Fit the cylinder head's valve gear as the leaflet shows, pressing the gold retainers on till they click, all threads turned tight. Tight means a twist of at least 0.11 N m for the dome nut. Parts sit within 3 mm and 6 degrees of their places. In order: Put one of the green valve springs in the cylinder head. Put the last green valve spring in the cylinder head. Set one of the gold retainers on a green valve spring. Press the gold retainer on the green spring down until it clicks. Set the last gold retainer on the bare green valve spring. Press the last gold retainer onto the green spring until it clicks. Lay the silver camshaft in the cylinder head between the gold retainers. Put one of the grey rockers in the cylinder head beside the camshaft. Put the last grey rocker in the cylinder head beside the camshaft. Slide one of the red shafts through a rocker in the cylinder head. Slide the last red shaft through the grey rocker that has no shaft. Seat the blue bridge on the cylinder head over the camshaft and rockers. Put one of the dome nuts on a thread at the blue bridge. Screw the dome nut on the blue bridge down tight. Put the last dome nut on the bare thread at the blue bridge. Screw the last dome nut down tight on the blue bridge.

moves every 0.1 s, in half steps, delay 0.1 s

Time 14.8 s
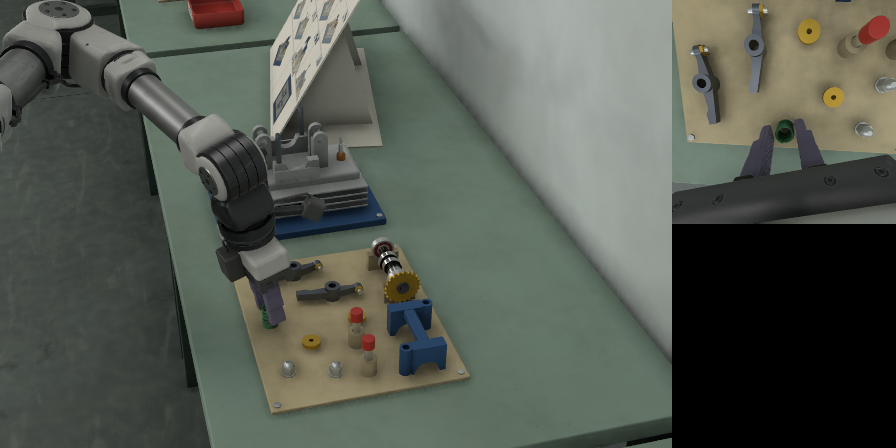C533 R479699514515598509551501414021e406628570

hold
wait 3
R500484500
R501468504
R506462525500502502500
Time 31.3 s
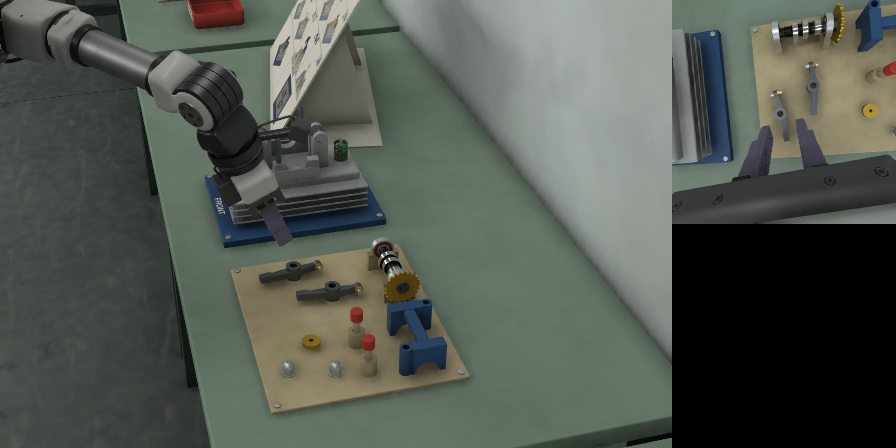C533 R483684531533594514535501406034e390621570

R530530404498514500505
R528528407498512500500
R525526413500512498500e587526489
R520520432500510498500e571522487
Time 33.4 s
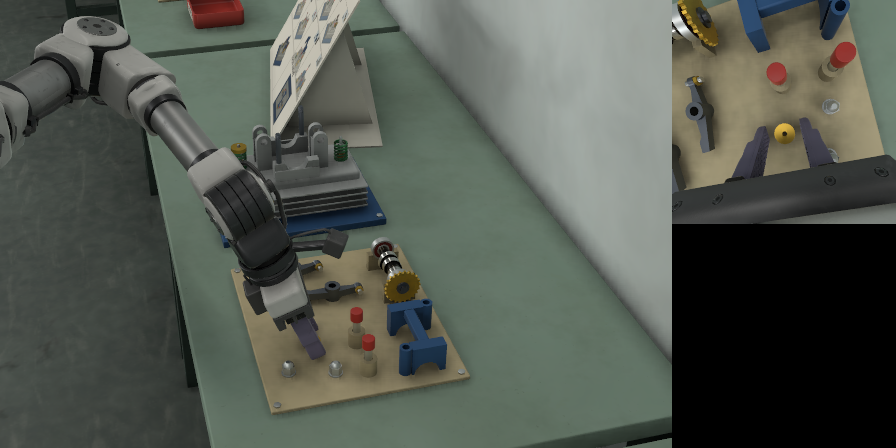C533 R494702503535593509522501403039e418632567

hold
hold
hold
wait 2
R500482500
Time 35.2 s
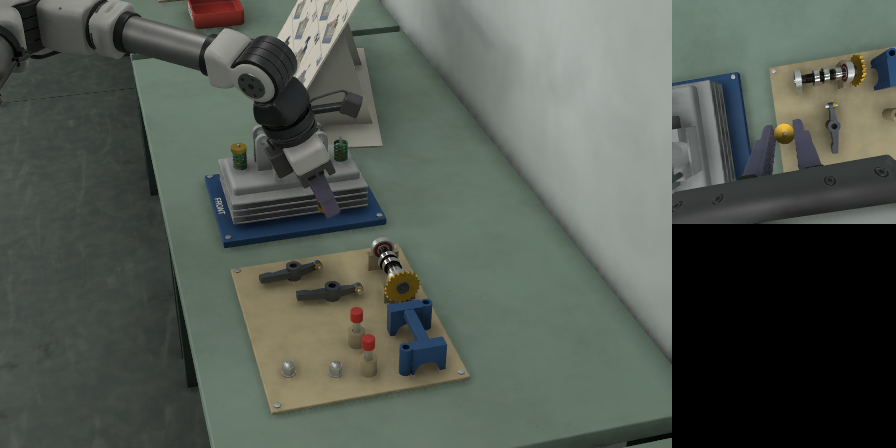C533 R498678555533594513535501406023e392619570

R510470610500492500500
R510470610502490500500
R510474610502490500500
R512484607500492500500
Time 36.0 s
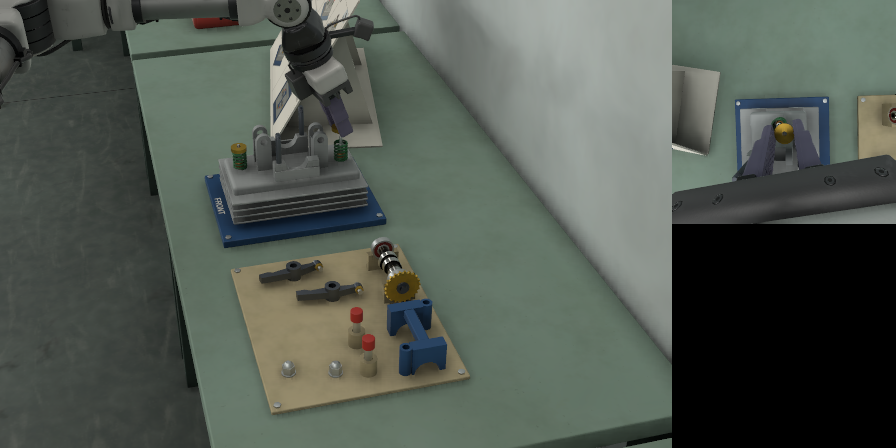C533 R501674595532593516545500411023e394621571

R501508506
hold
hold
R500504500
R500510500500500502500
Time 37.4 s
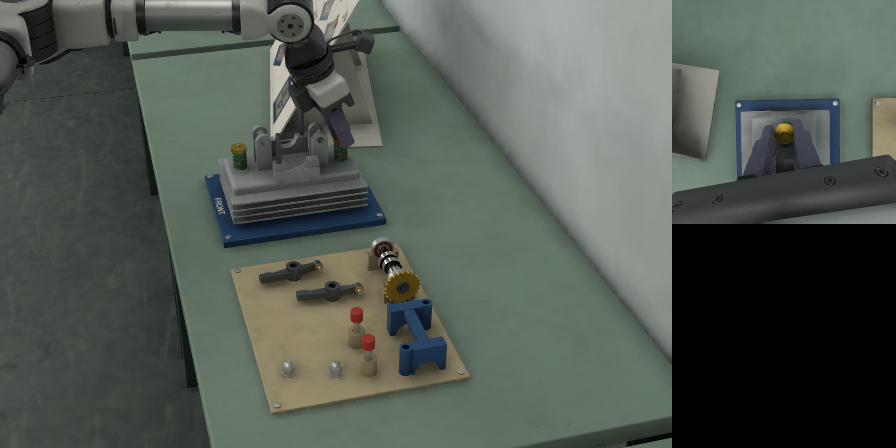C533 R501678596531593517545501411023e394623571

hold
R500500500
hold
hold
R500490500
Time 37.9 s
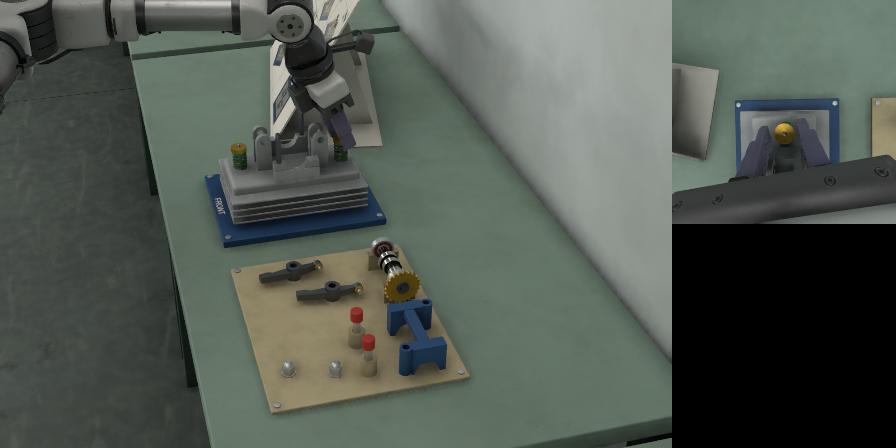C533 R501679596531593517545501411034e394623571

R500482500500500500476
R505484503
R507490505
R507496503
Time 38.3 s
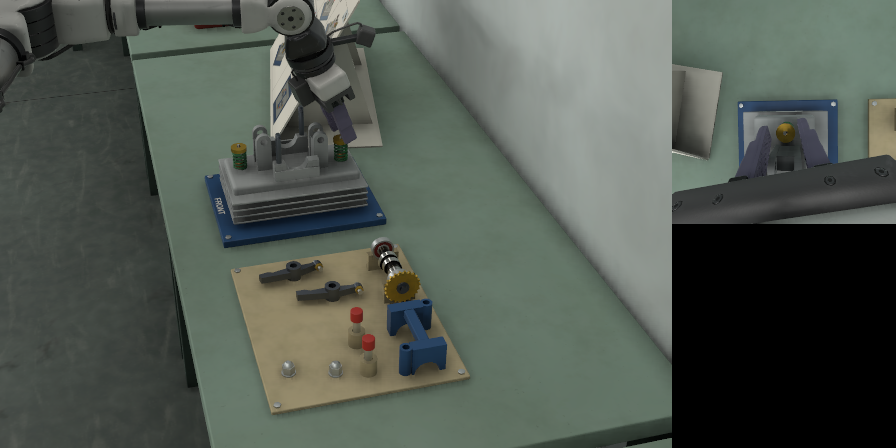C533 R502675596531593517545501411027e395621571

hold
hold
hold
R500506502
R500510502
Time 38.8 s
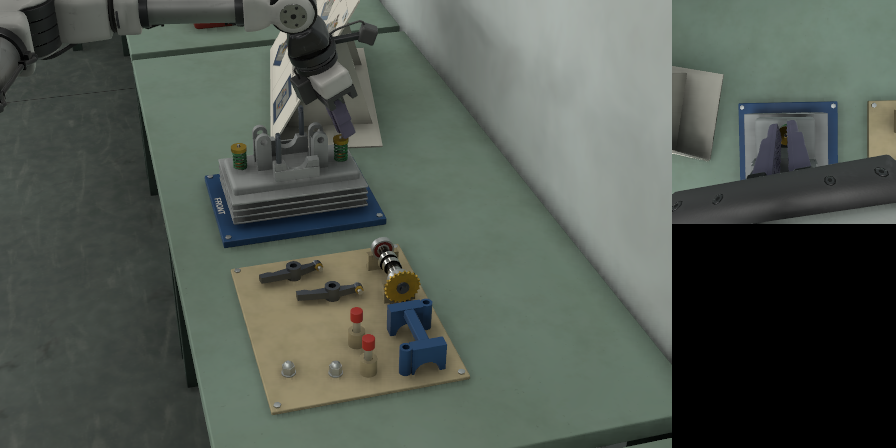C533 R503675597531593517545501411010e396621570

R502512500
R502514500
R502518500
R502524502
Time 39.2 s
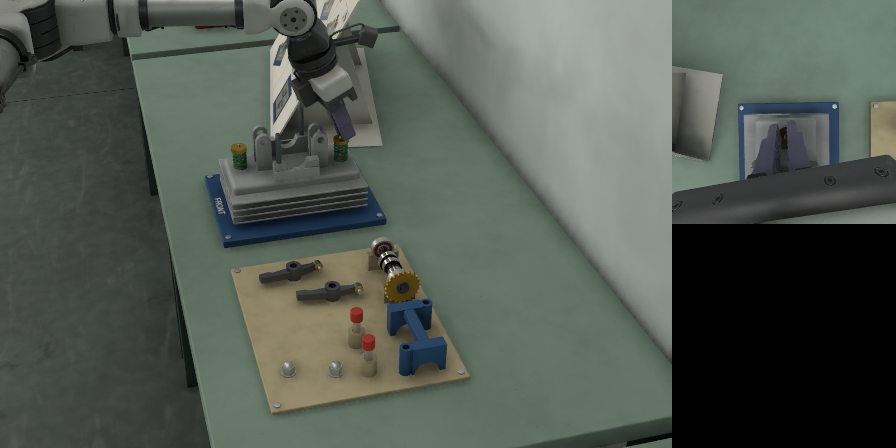C533 R503676597532593517545501411010e396622571

R502528502
R504530501
R504532501
hold
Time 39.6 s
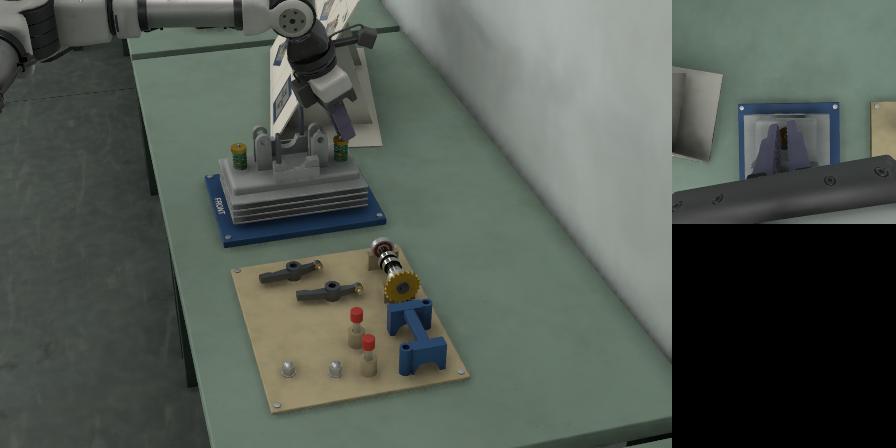C533 R503677597532593518545501411010e396622571

hold
R502516500
R500498498
R501476494498498502500
R502454486498494500503
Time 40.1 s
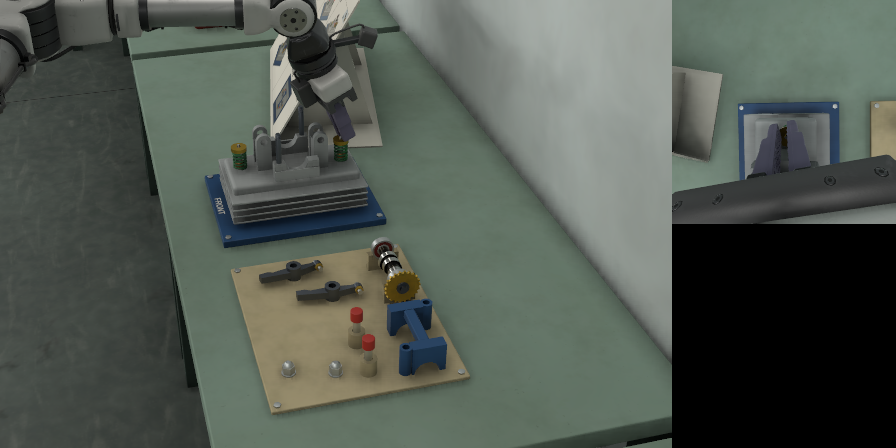C533 R503677597531593517545501411010e396622571

R507456467492480501503
R512476448488468504506
R517498437487462506500
R518510433487460506503
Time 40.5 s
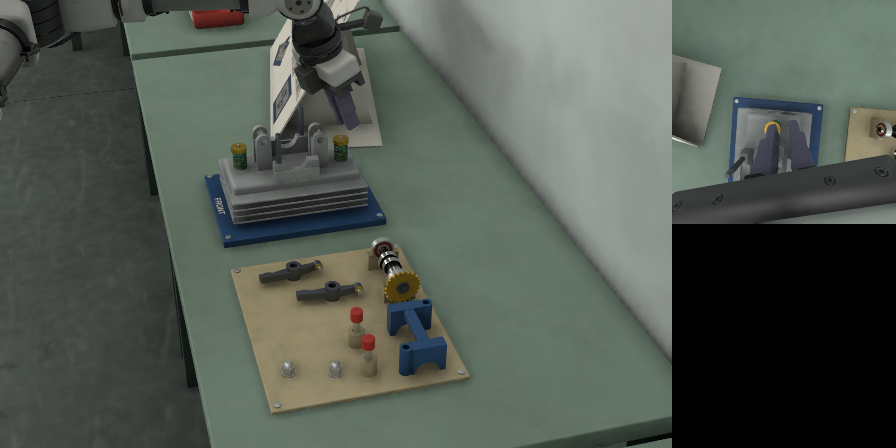C533 R504669590528595516557497418016e399616570

R518516431488458504500
R516518431488458504504
R516518431487458506500
R518518431487458506504
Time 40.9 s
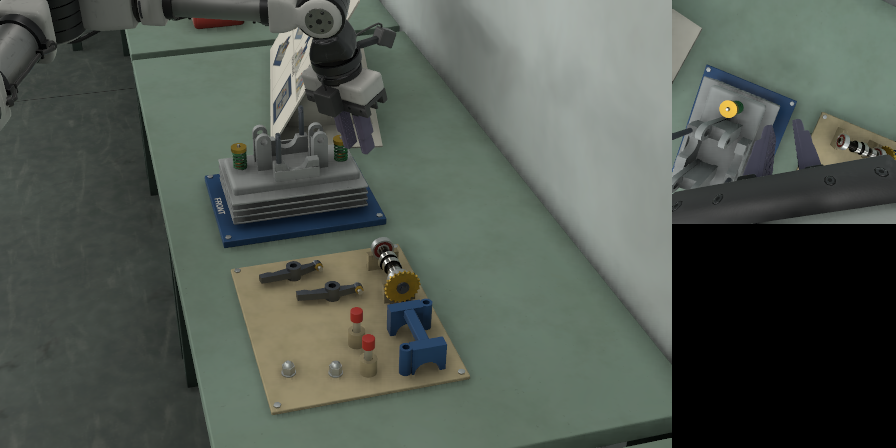C533 R508672575520597515579493439023e406615569

R518518429489458506500
R518518429489458506503e541514492
R518518431486458504500e545514489
R518518431486458504503e541512490
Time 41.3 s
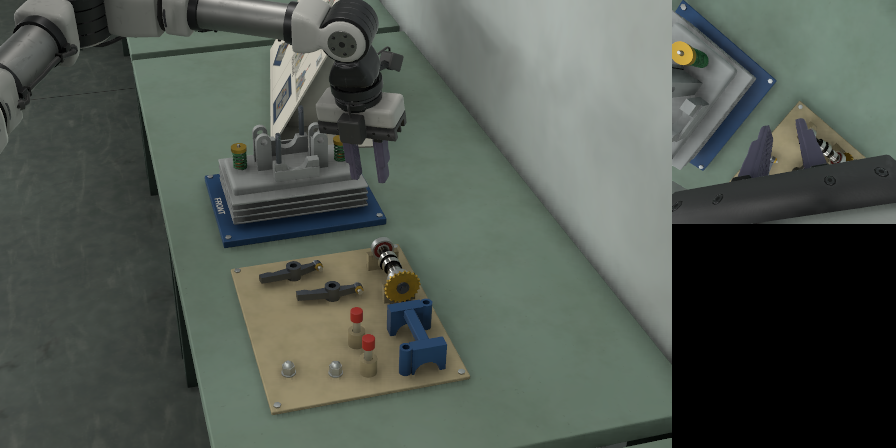C533 R512676560512599511594492467030e416616567

R518518431489458506500
R518522429489458508500
R518530431491458507500
R518528433493460507500
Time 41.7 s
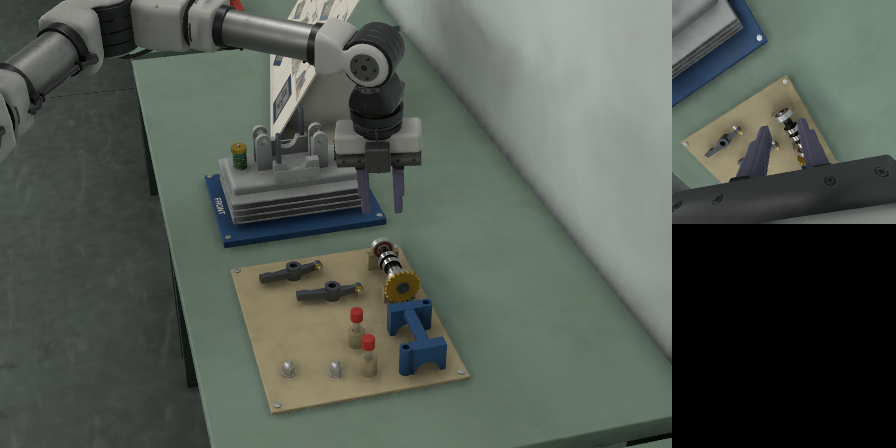C533 R516680545506600505600494499033e426618564

R516524443495466505500
R510518458495474505500
R505512479496486503500
hold
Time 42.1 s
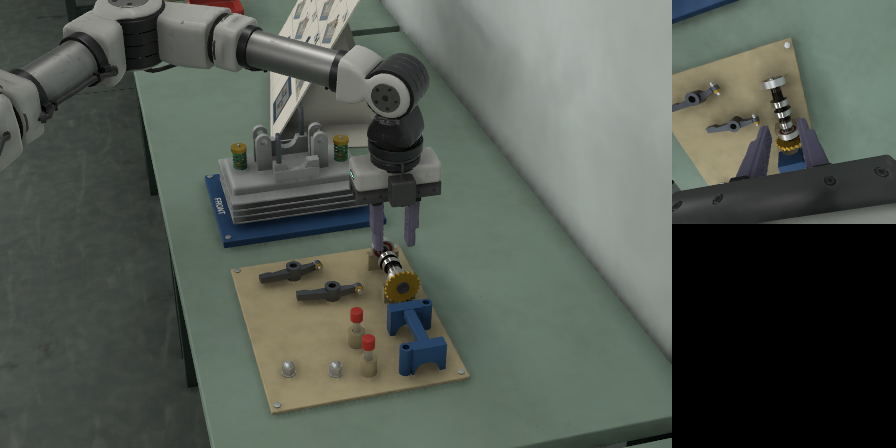C533 R520685532500600501597499526033e435621561

R500500500
hold
hold
hold
R500516500
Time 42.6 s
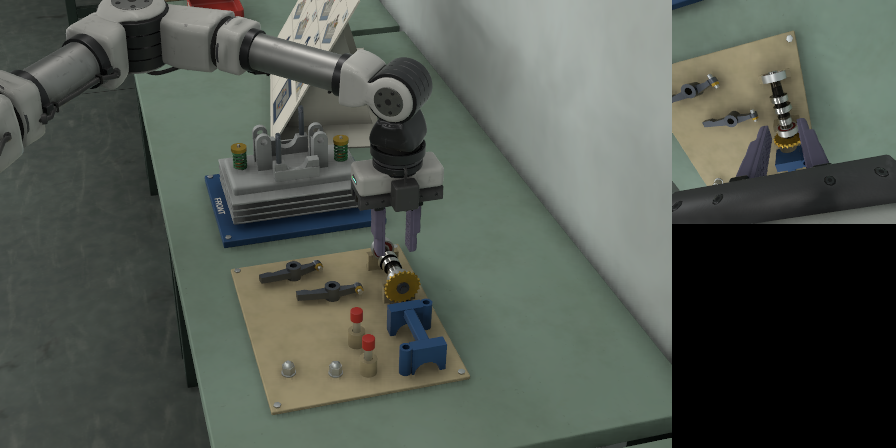C533 R520686532501600501597499526033e435621561

R500534500502500498500
R502542500
R502540500502500498500
R500532500
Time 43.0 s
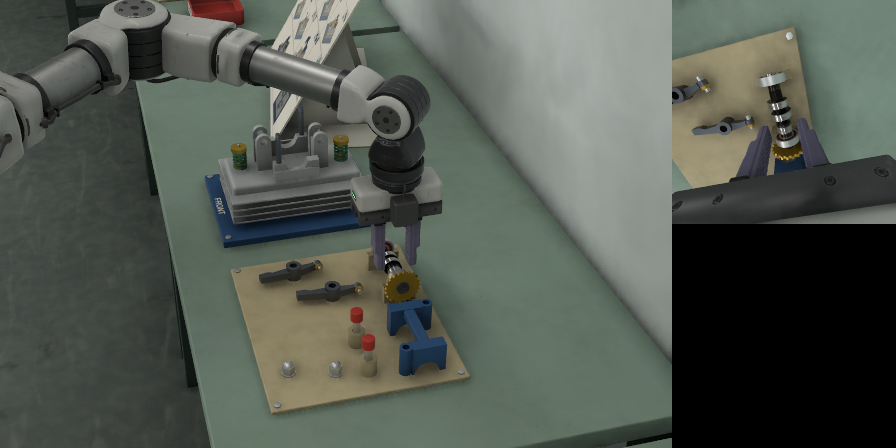C533 R520692532502600502597498526033e435624561

R500520500
R500510500
hold
R500500500
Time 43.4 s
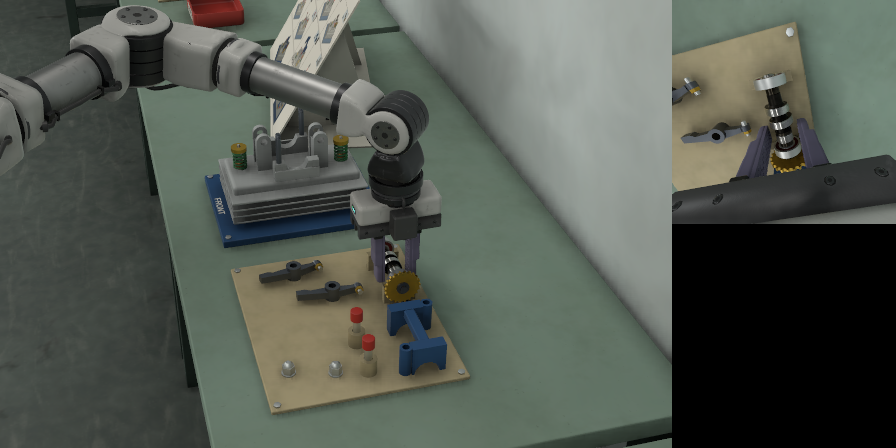C533 R520696532502600502597497526033e435626561

R500498500500500500467
hold
R500500500
hold
hold
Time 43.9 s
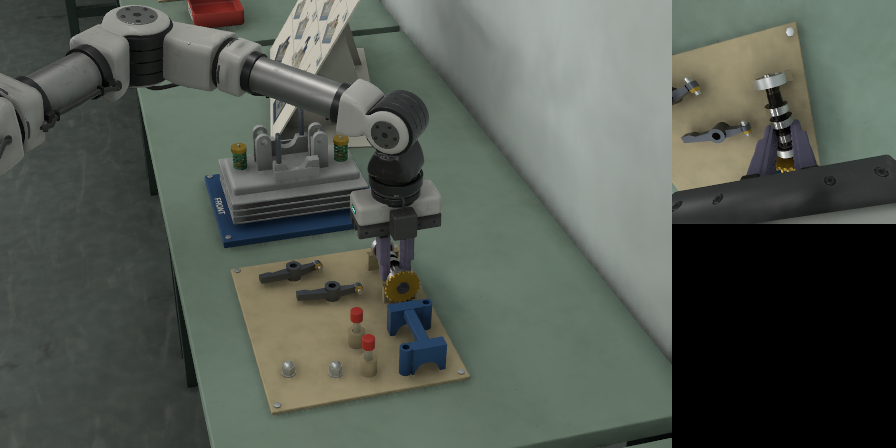C533 R520696532502600502597497526016e435626561

hold
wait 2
R500482500
R498464502
R495450509
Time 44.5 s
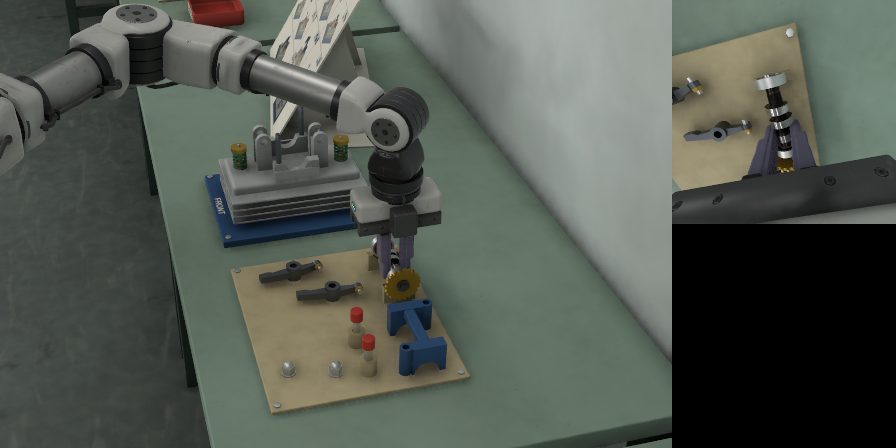C533 R520694532502600502597497526016e435625561

R487444520
R470442543
R457442565
R445448581
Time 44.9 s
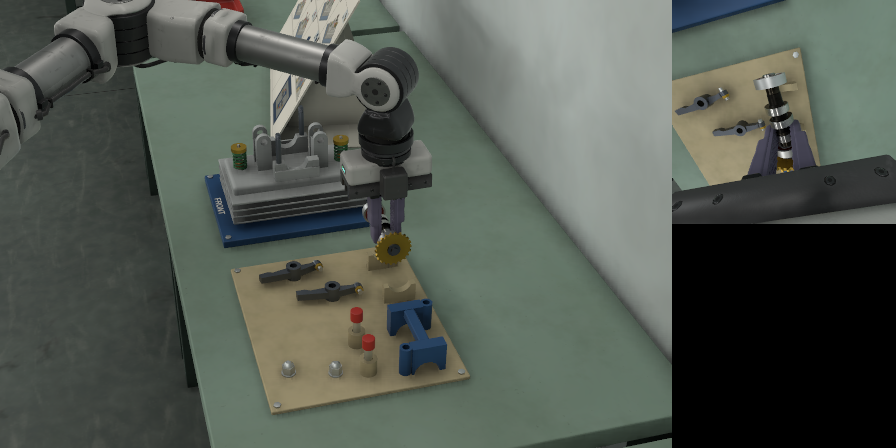C533 R515683539502600502596497526016e430620563

R442454588
R441460590498500502500
R441464590
R441466590
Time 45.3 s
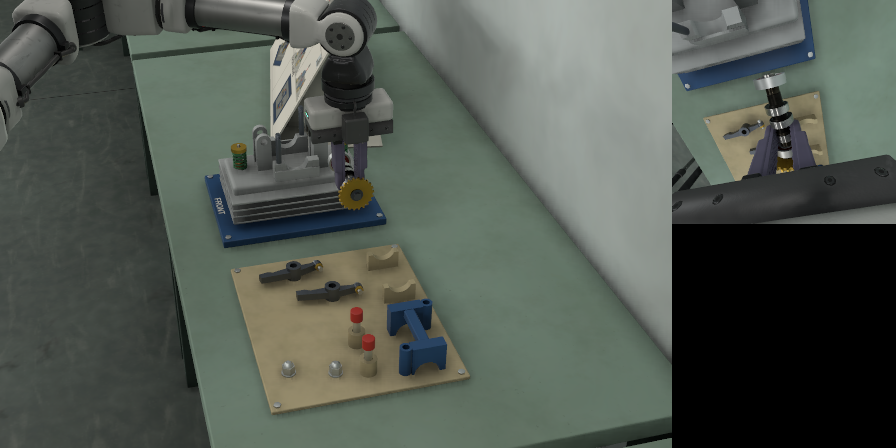C533 R503673557502600501597498526016e414615568

R439466592
R441464592500500502500e444494504
R442470588
R451496574
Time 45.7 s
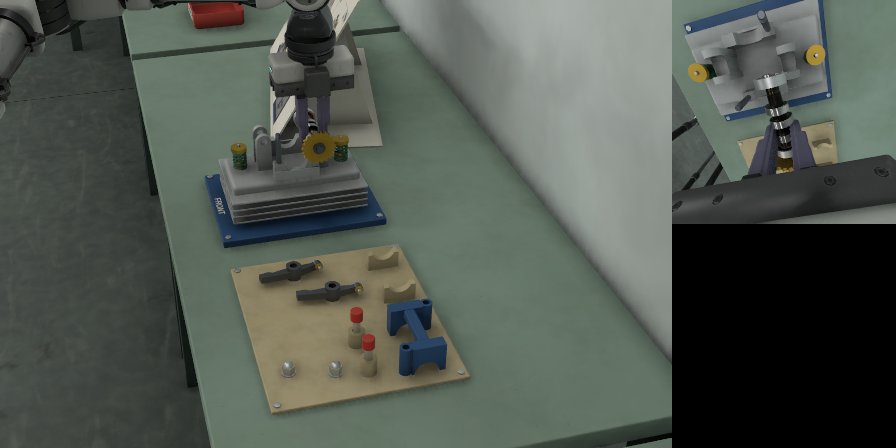C533 R488666579501600501597499526016e398612569

R462522556
R478540532
R494542511
R500526500
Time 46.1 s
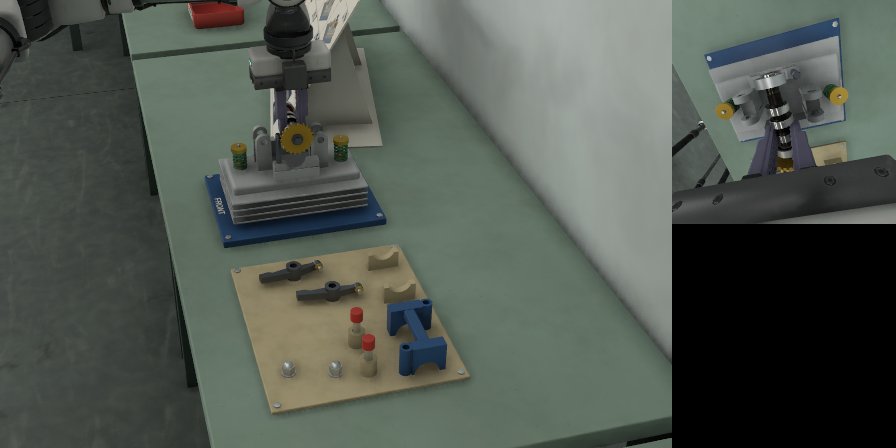C533 R483673587500600501597499526016e394616570

R502508498
hold
hold
R500504500
R500510500
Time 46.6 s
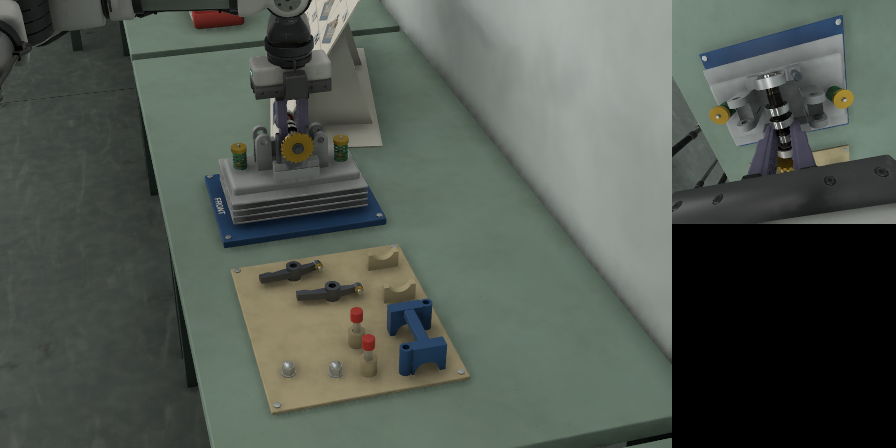C533 R483674587500600501597499526016e394617570

R500516498
R500518498
R500520500
R500518500
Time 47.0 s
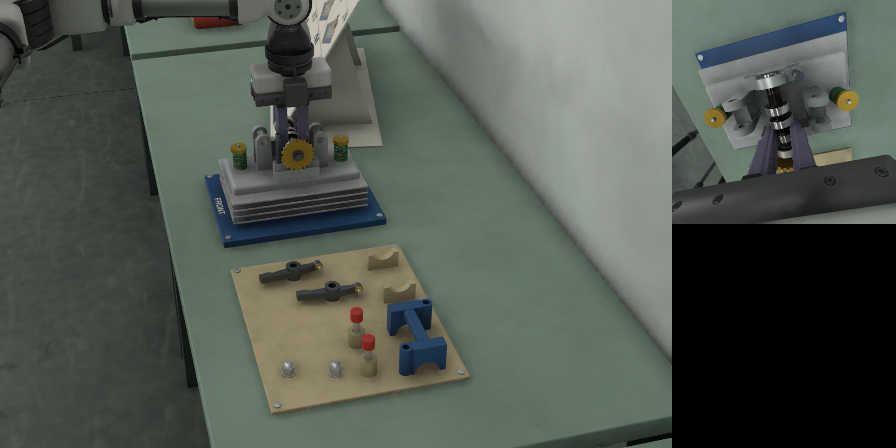C533 R483677587500600501597499526016e394618570

R500514500
R500512500
hold
hold
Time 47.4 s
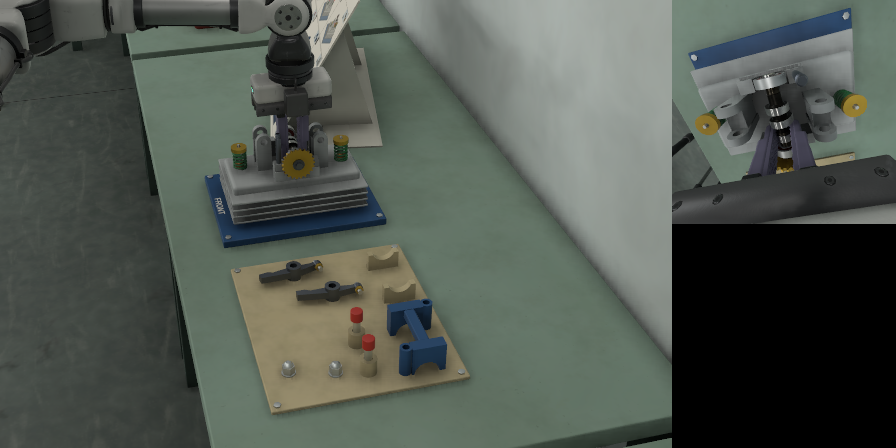C533 R483681587500600501597499526016e394620570

hold
R500500500500498500510
hold
hold
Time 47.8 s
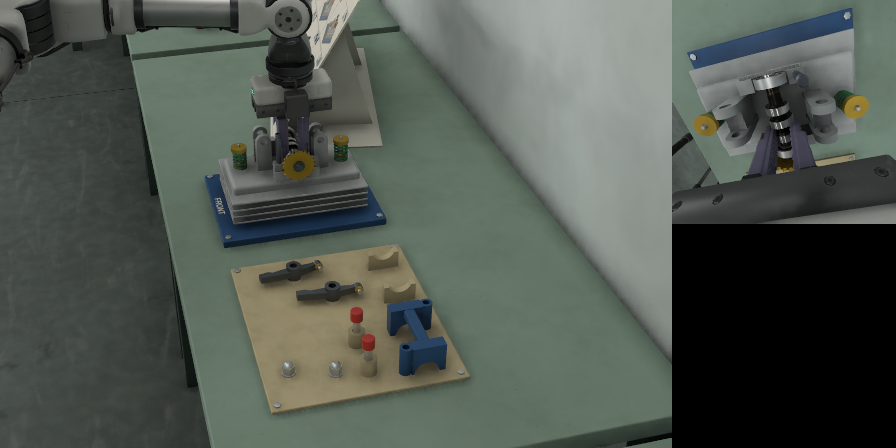C533 R483681587500600501596499527016e394620570

hold
hold
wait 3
R498482500
R498462500
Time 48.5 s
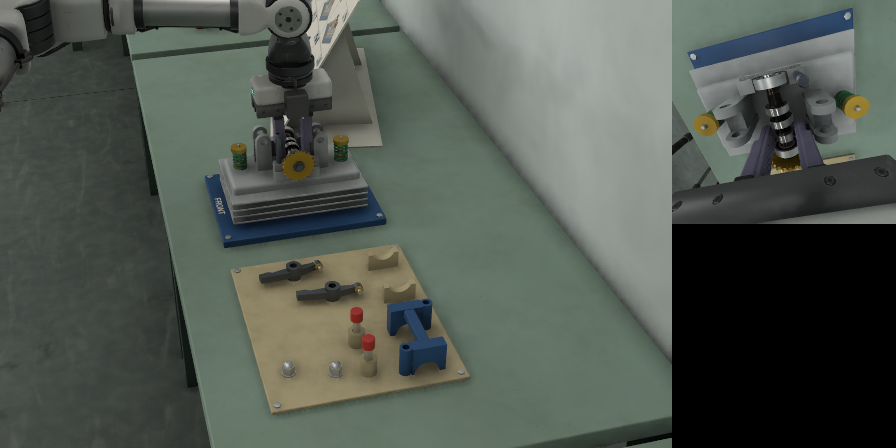C533 R483680587500600501596499527026e394619570

R500446500
R502436498502500502503
R500424488505500503500
R502426475511498504518
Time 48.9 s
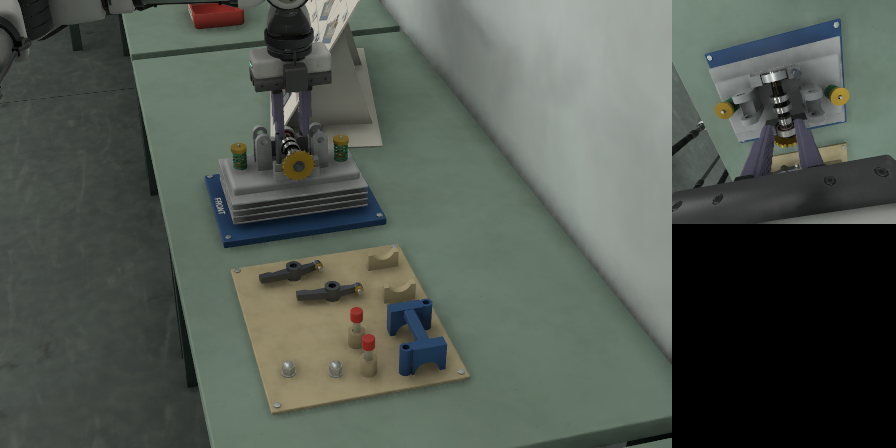C533 R483669586500600502596500527026e394615570

R503470451521496507500
R504522431530492510531
R504552420532490513500
R504558420534490513518
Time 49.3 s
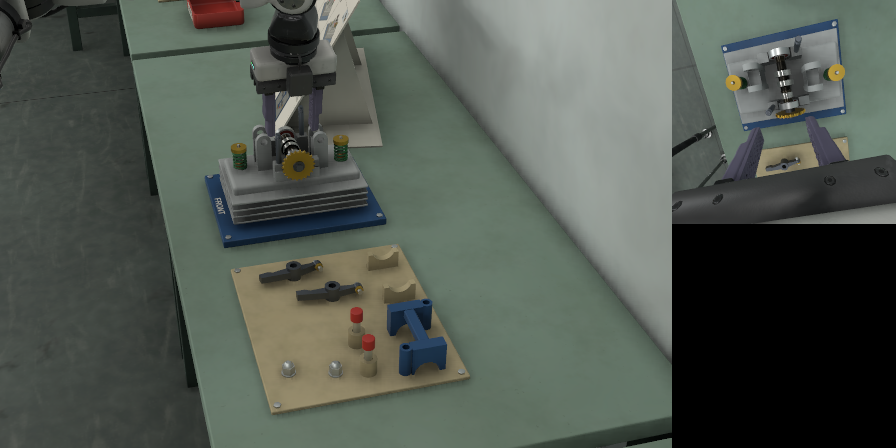C533 R483666575493598519595501531057e396606568

R502556419534492513500
R502556419534492513514
R502556421534490513500e600514481
R504556419532490513513e611518471
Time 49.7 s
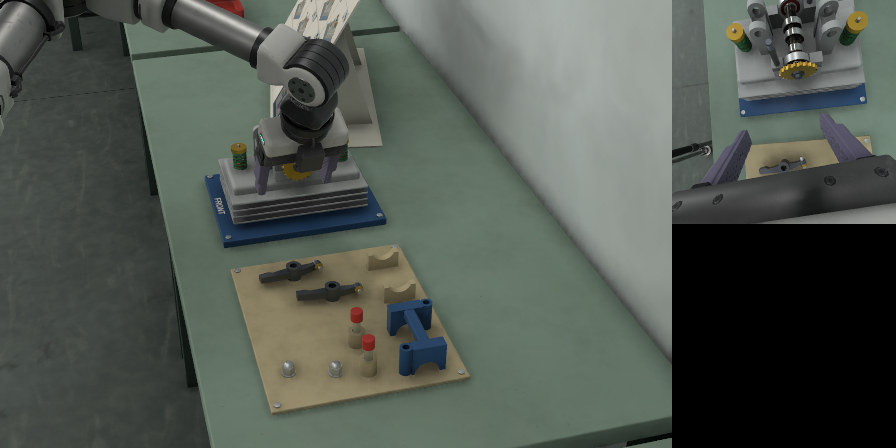C533 R484678557482589542593501538085e412603566

R502554421532490513500e620500454
R503548425532492511505e619500444
R503536441526494508500e595502447
R502528459515494506500e568498455
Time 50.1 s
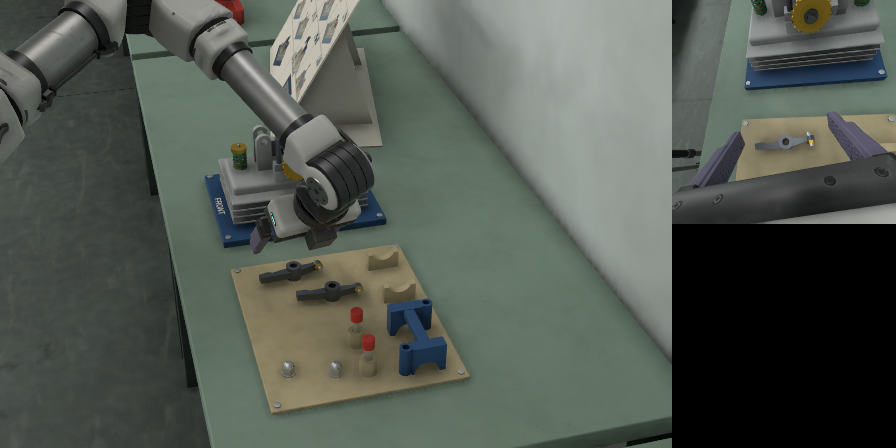C533 R485689541471574560590499544103e437605557

R499514480507496503500e536494472
R499504492502500502500
hold
hold
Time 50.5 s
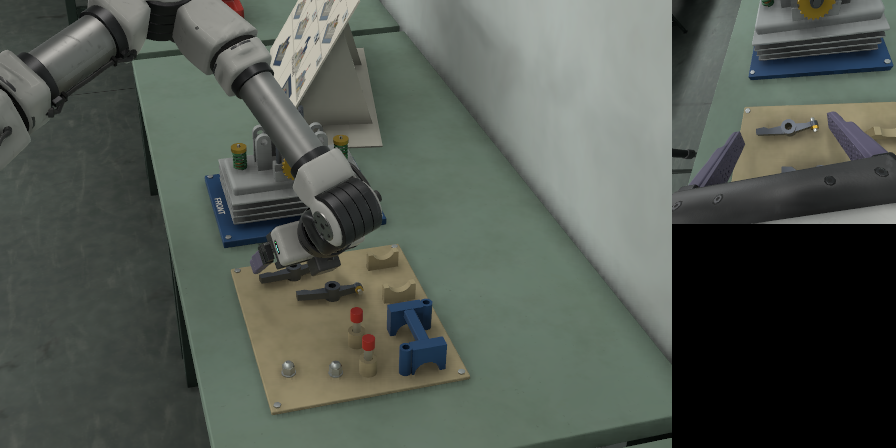C533 R485691537468570564589499545103e446605550

R499514506
R496528511
R494536513
R496534513
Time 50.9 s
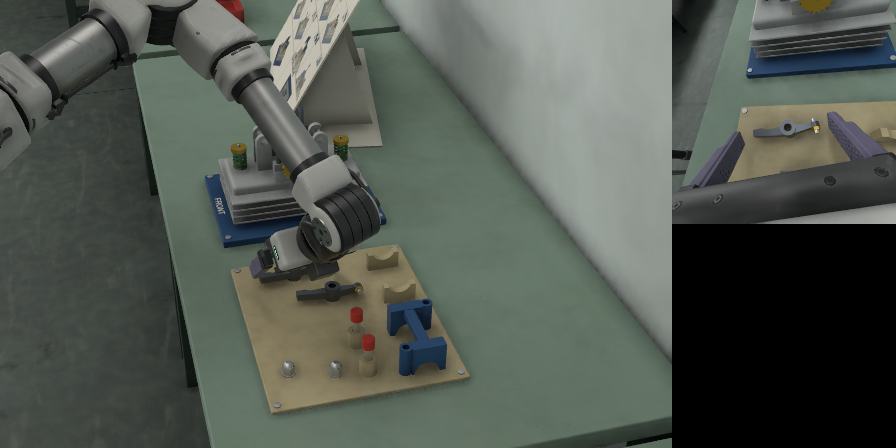C533 R485696539468570564589499545103e446607551

R496526511
R497518507
hold
hold
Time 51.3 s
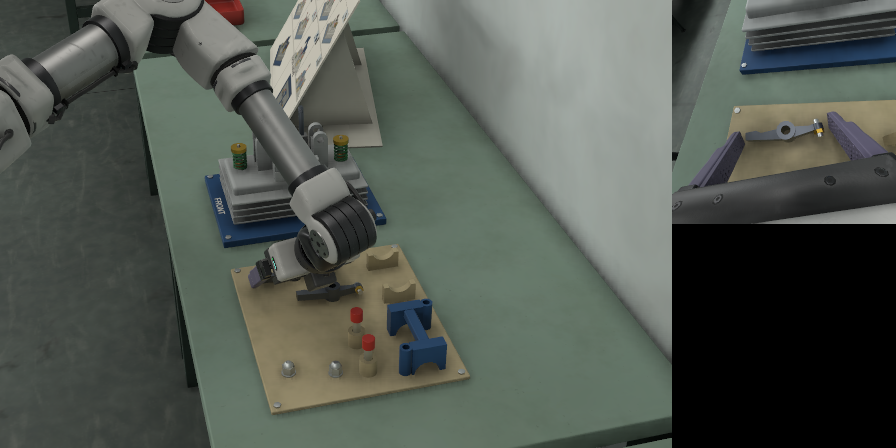C533 R484701540468570564589499545103e446610552

R500500500498500500460
R500500500498500500460
R500500500500500500460
hold
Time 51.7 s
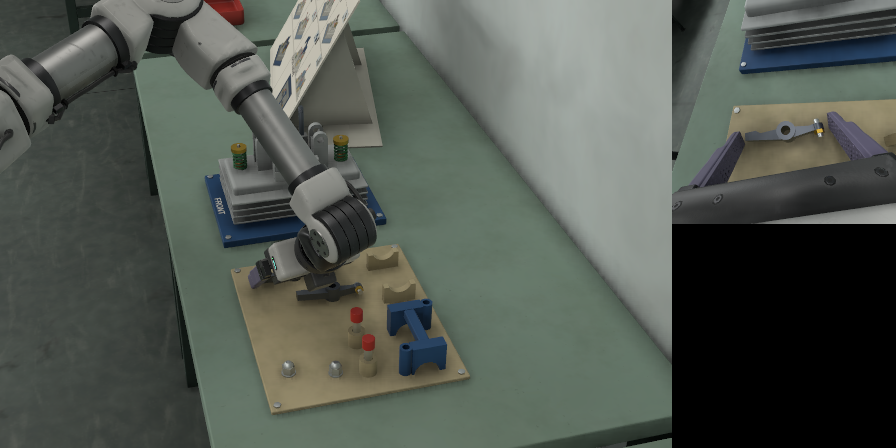C533 R484701540468571563589500545093e446610552

R500500500500500500460
R500500500500500500490
R500500500500500500490
R500500500500500500490
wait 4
R500482500
R501464504496500499500
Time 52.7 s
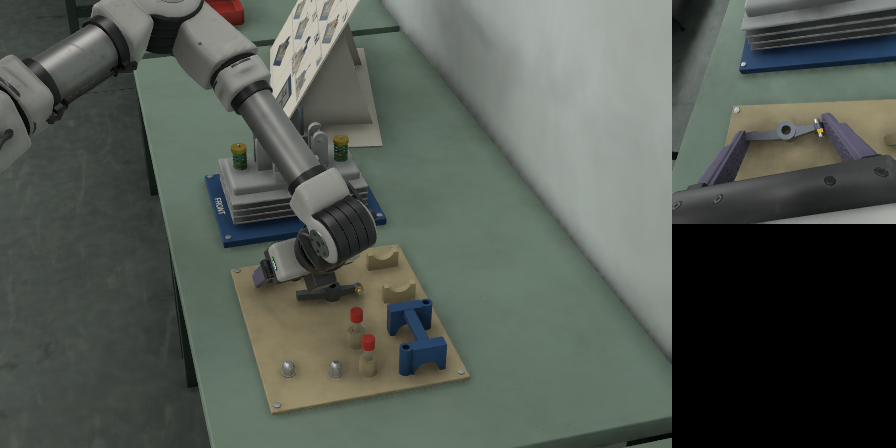C533 R484700540468571563589500545090e446610552

R503454520485500494500
R506454538472502490500
R507452549460504488500
R509448557453504485500
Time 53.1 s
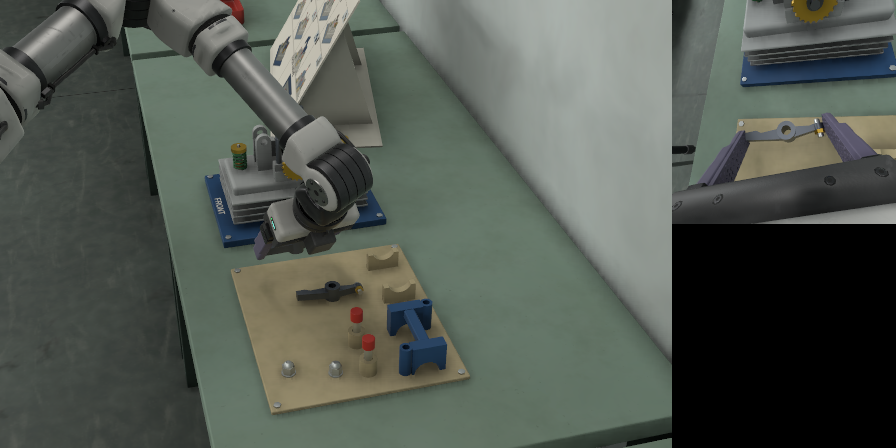C533 R485689547474583549590502543090e431601559

R509446559451504483500
R509446559451504481500
R509446559451504483500
R511444559451506483500
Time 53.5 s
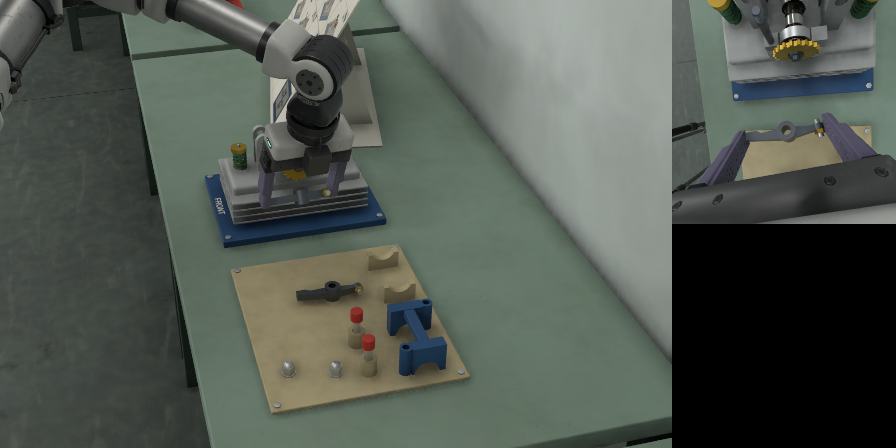C533 R486679558486597520592505540090e412599564

R511444559451506483500
R509442559453504483500
R507444558453504483500
R509450557453506483500
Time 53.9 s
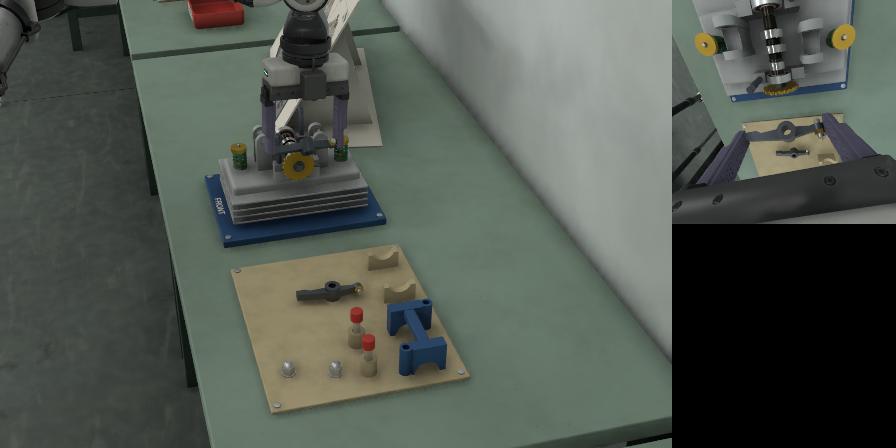C533 R488665573501598480594506534090e399608569

R509466559453506483500
R511486559453504483500
R511514559453504481500
R508536555457504480500
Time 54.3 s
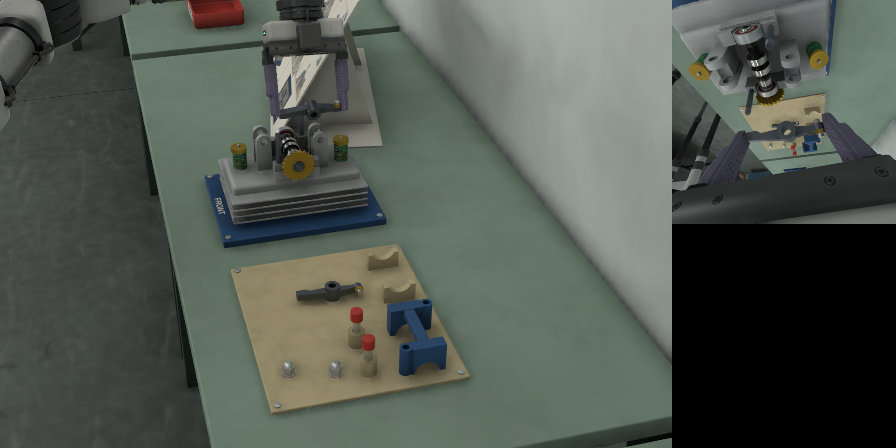C533 R490660584511587451596504529090e404616570

R507544545467502483500
R505536532478500489500
R502520516489500496500
R501506504498500498500
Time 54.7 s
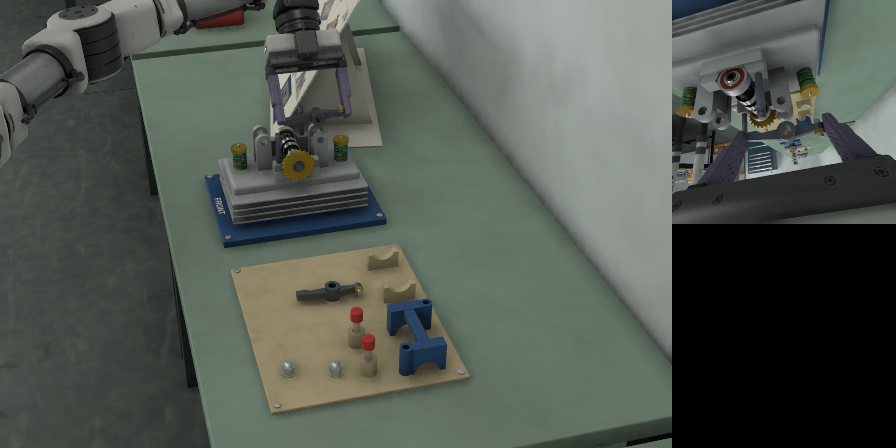C533 R491668592519571432596500526090e417629567

hold
hold
R500504500
R500510500
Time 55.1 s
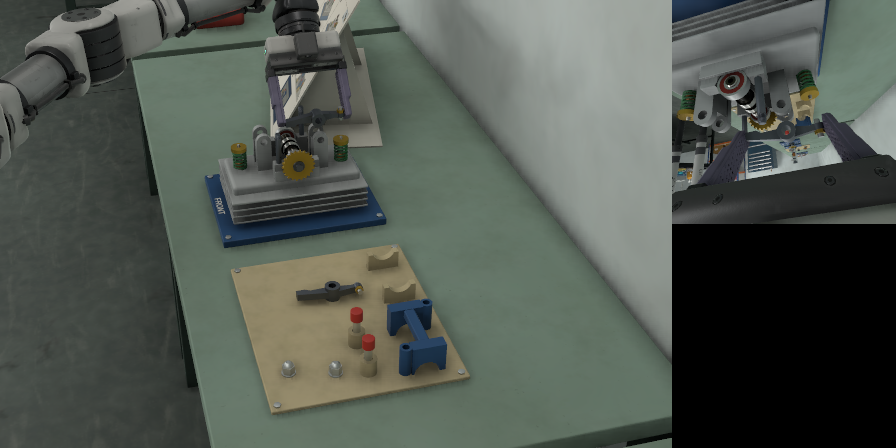C533 R491669592519572433596499526090e417629568

R500512500
R500512500
hold
hold
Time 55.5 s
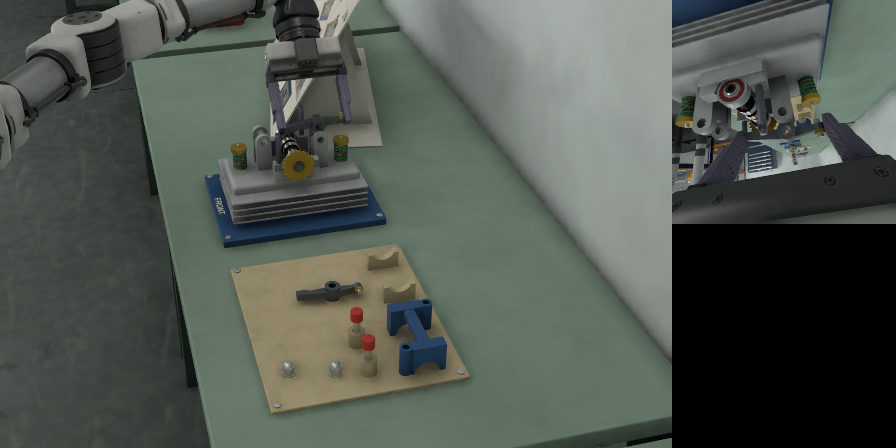C533 R491671592519572433596499526090e417630568

hold
hold
R500510500
R500520500
R500522500
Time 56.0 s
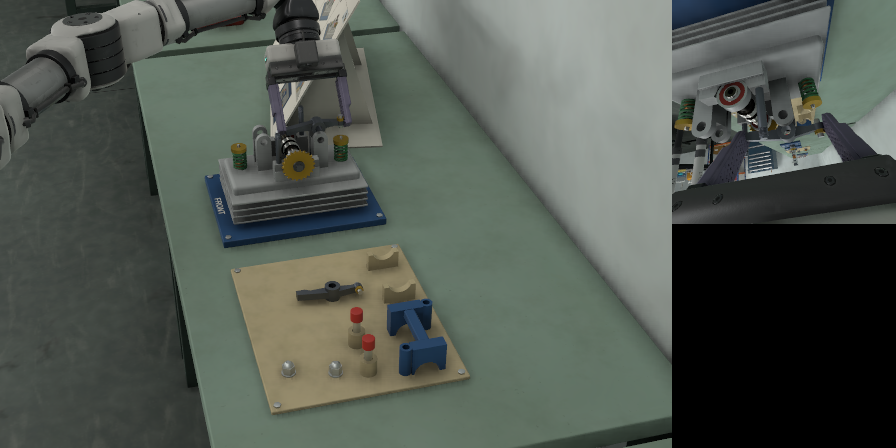C533 R491672592519572433596499526090e417631568

R502518500
R500510500
hold
hold
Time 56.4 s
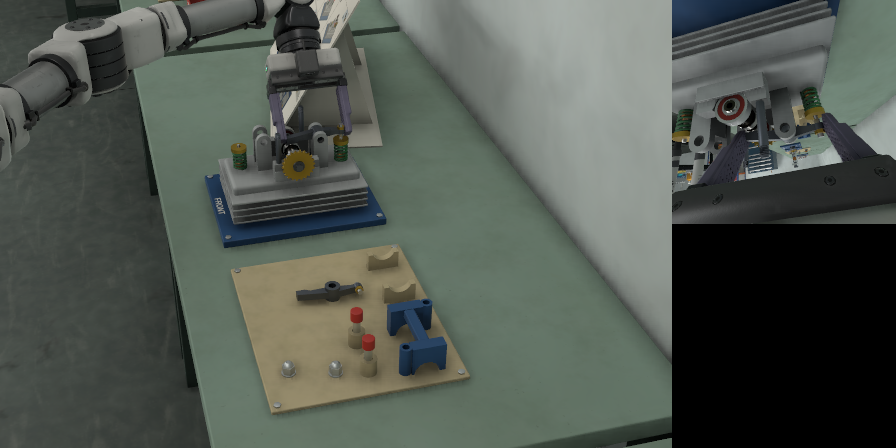C533 R491675592519571433596499526090e417633567

hold
R500500500500500500510
R500500500500500500508
hold
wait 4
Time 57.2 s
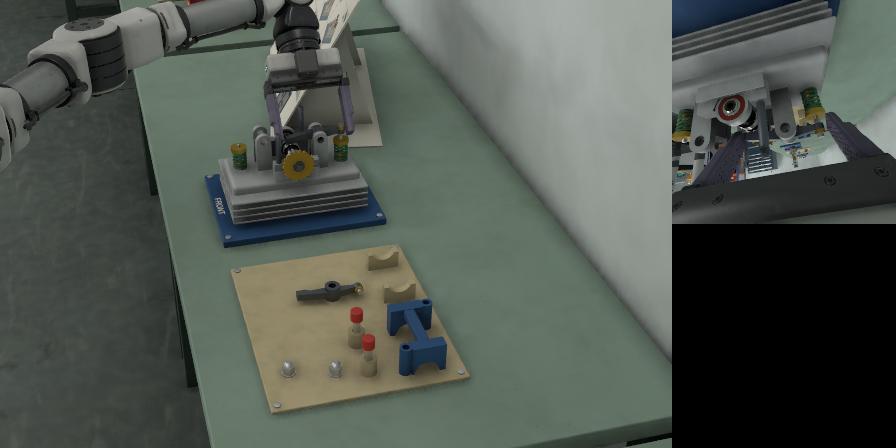C533 R491675592519571433596499526098e417633567

hold
R499484506
R498466510
R499450506502500502500
R499438496506500501500
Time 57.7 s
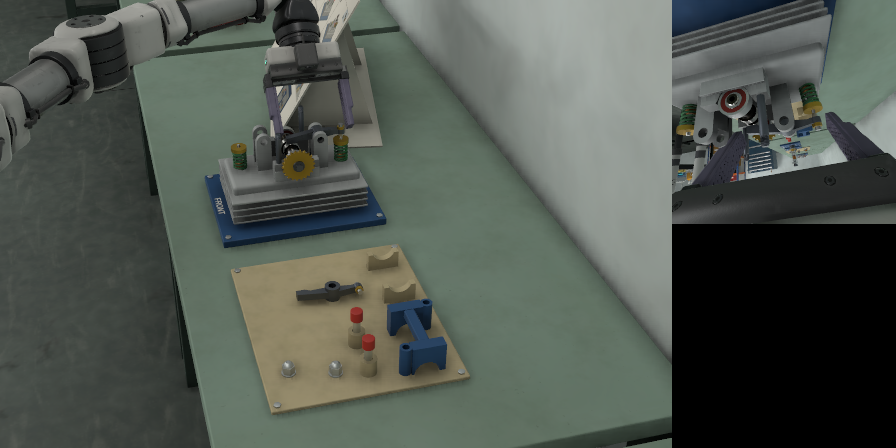C533 R491671594519572433596499527098e418629567

R501428480512500502500
R502432459519500505500
R505470439526500508500
R507514426532500509500
